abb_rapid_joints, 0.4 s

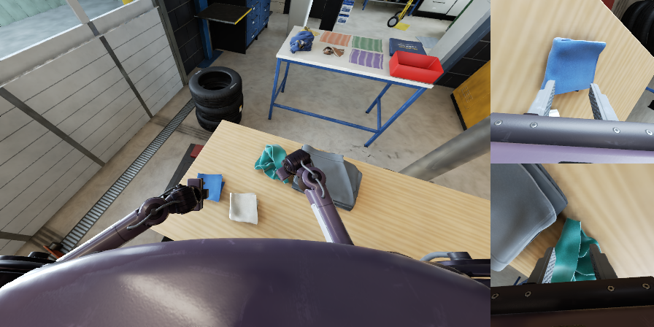R joints -3 11 -12 104 -13 -83 -3, 480 -186 899, 29 -7 -95, -47 86 -21, 49. L joints -10 49 -35 124 -15 -64 -19, 393 180 914, 50 0 -87, 87 0 50, 49. Torso joints 864. Base. Head 0 58. Camera 123 1 1561, 53 0 -85, 0 -100 0
T_ROB_R: MoveAbsJ [-2.9,10.5,-12.5,103.7,-13.1,-82.6,-2.6], vmax, fine, tool0;
T_ROB_R: g_MoveTo 48.6;
T_ROB_L: MoveAbsJ [-9.5,48.9,-34.8,124.0,-14.8,-63.9,-19.4], vmax, fine, tool0;
T_ROB_L: g_MoveTo 48.7;
Set_torso [864.5];
Set_base [0.0,0.0,0.0];
Set_head [0.1,57.9];

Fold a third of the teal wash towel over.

T_ROB_R: MoveAbsJ [-2.2,16.4,-17.3,102.1,-17.1,-78.8,-7.2], vmax, fine, tool0;
T_ROB_R: g_MoveTo 40.6;
Set_base [-0.1,0.0,0.0];
